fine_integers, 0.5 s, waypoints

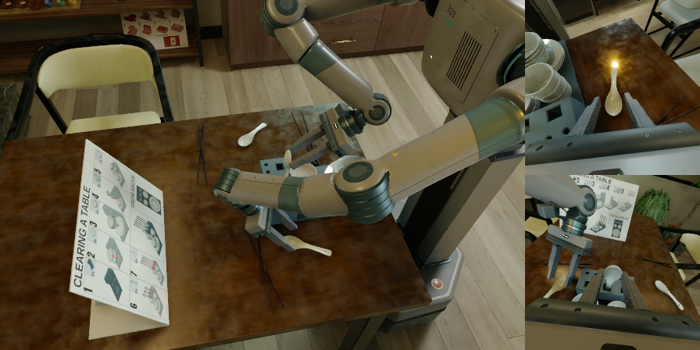R 515 -8 180, 79 -9 -60, -7 -100 6, 40. L 561 157 44, -57 22 -79, 37 93 0, 57. Base. Camera 809 712 1039, -18 -61 -77, -97 26 2
51502,-798,17974,27355,-506,13605,4033,56132,15749,4357,-4635,-24414,-1570,5719,0,0,0

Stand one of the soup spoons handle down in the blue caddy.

51695,-850,12974,27412,-547,13581,2240,56132,15749,2157,-4631,-24421,-1581,5701,54,22,5
